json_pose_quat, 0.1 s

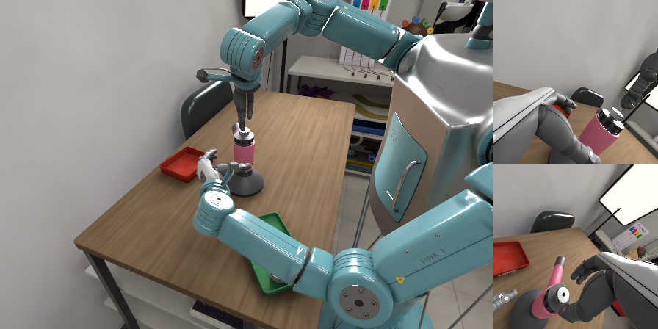R 513 -91 223, 0 0 -100, -3 -100 0, 50, tips 15 14 124, 24 79 126, 7 79 125. L 544 -27 133, -42 -88 -22, -90 43 0, 94, tips 15 8 124, 21 -101 125, 4 -101 125. Base. Camera 425 541 541, 10 -80 -59, -99 -13 0
{"right": {"position": [0.513, -0.091, 0.223], "rotation": [0.000, -1.000, 0.014, 0.001], "gripper": 0.050, "thumb": [0.015, 0.014, 0.124], "index": [0.024, 0.079, 0.126], "middle": [0.007, 0.079, 0.125]}, "left": {"position": [0.544, -0.027, 0.133], "rotation": [0.530, 0.416, -0.660, 0.333], "gripper": 0.094, "thumb": [0.015, 0.008, 0.124], "index": [0.021, -0.101, 0.125], "middle": [0.004, -0.101, 0.125]}, "base": [0.000, 0.000, 0.000]}

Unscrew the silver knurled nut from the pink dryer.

{"right": {"rotation": [0.000, -1.000, 0.013, 0.001]}, "left": {"position": [0.543, -0.030, 0.133], "gripper": 0.090, "thumb": [0.015, 0.005, 0.124], "index": [0.021, -0.098, 0.125], "middle": [0.004, -0.098, 0.125]}}
